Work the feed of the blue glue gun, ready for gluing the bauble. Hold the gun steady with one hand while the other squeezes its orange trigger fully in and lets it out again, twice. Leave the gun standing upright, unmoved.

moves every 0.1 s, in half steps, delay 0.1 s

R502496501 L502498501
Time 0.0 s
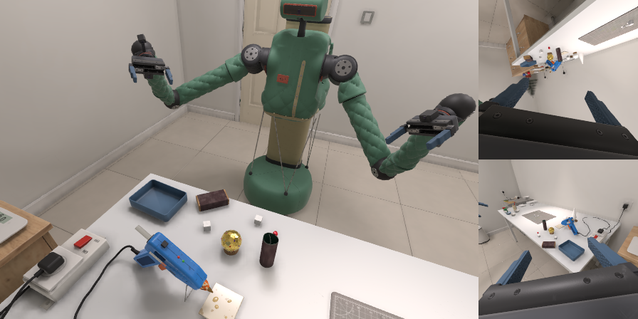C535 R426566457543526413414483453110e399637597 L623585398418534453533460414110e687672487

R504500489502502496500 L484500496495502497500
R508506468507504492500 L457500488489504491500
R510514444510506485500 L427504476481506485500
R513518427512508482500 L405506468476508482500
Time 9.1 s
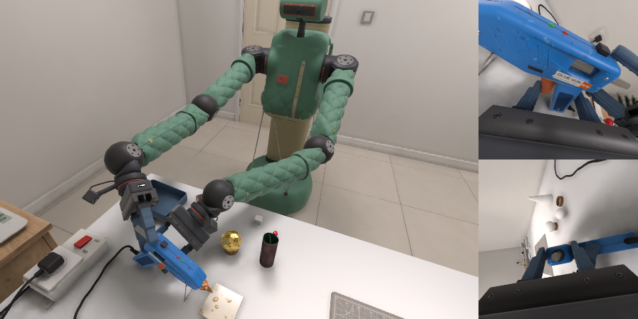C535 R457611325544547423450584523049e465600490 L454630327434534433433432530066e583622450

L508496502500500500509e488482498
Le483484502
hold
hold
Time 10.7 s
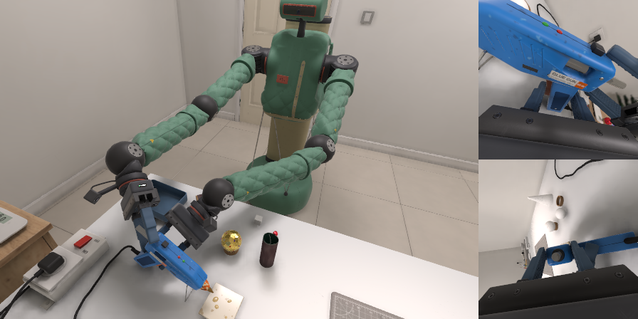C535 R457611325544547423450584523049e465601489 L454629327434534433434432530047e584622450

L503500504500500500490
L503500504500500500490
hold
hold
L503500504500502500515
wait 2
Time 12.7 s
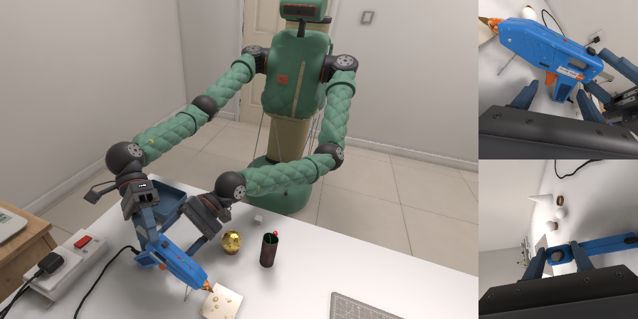C535 R457611325544547423450584523049e465601490 L465625336435534433433432530075e601634449

R502496508 L558466561e564532501
L547474551
R501494507 L536476538500502500536
R500494509 L529484530
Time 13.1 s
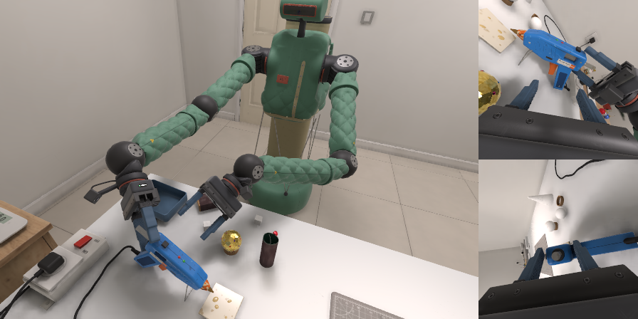C535 R457611325543547423450583523057e465601490 L477619348434534433433432530075e614640449

L521484523
R499494511 L517488519
R494486519500502500515 L514488517
R481474538 L512492516
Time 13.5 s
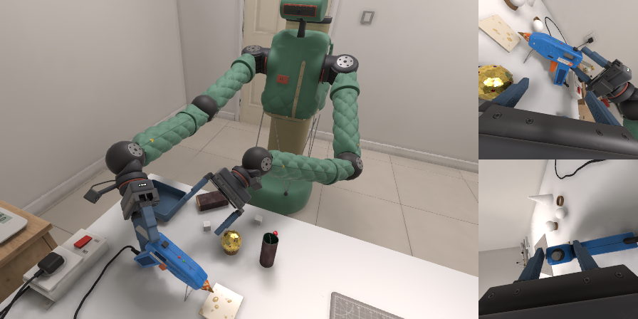C535 R457611325543547423450583523057e463602491 L480617351434534433434432531110e618642450

R467462560500500500540 L507492513
R456450576500500500538e451536535 L504494509
R456448581 L505494507
R461450575 L506494506
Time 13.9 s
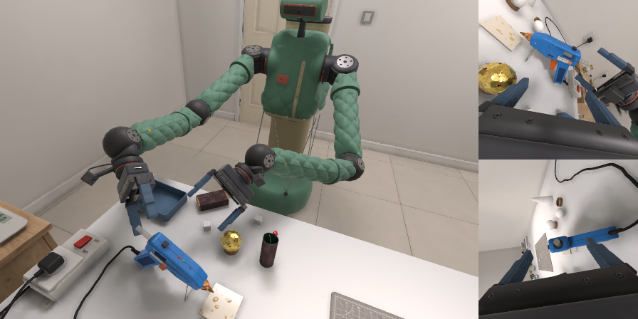C535 R450604337542548423449583524110e451613500 L482616353434535433433432531110e620642450

R472462555
R486480529 L504496502
hold
hold
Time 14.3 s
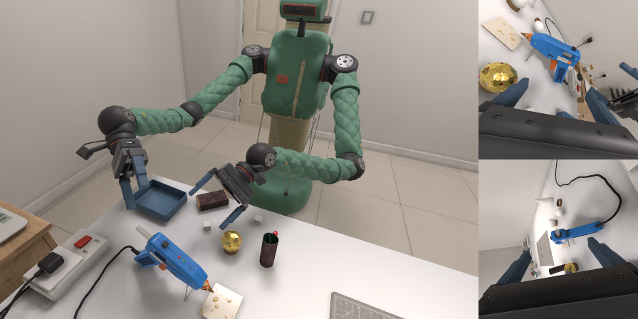C535 R445598346543548423450583524110e445615505 L482616354434535433433432531110e620643450

R504496502
hold
R501496503 L501494503
R502494501
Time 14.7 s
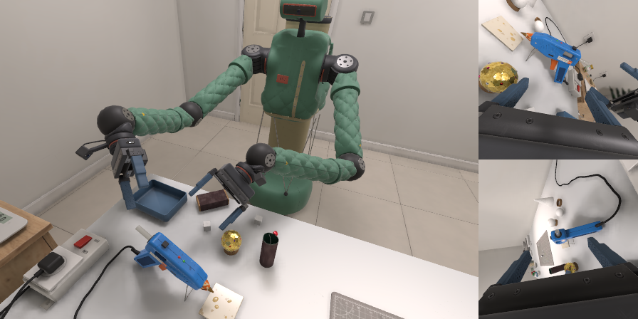C535 R445598346543548423450583524110e445615505 L482616354434535433433432531110e620643450

R504494502 L504494502
hold
hold
hold
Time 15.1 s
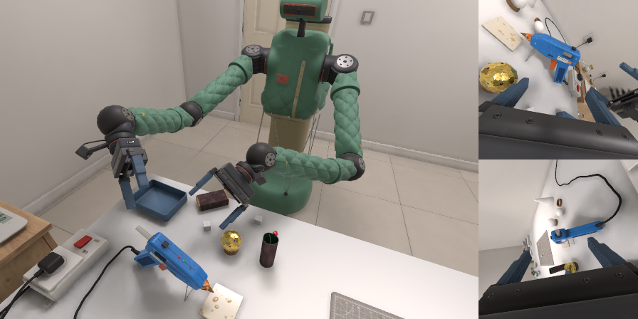C535 R445598346543548423450583524110e445615505 L482616354434534433433432531110e620643450

hold
hold
hold
hold
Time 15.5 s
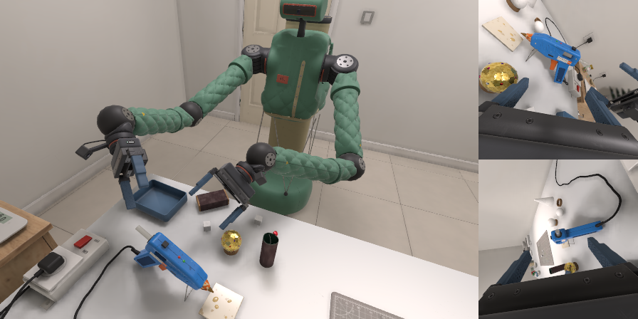C535 R445598346543548423450583524110e445615505 L482616354434535433433432531110e620643450

hold
hold
hold
hold
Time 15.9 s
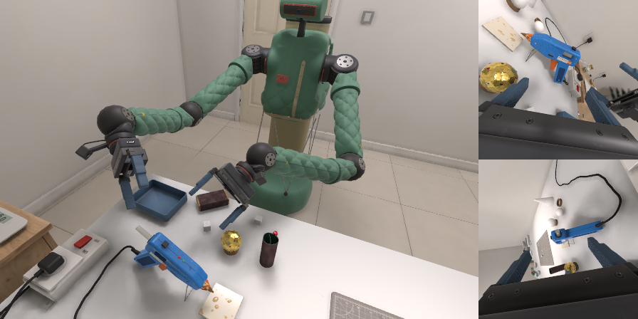C535 R445598346543548423450583524110e445615505 L482616354434535433433432531110e620643450

done
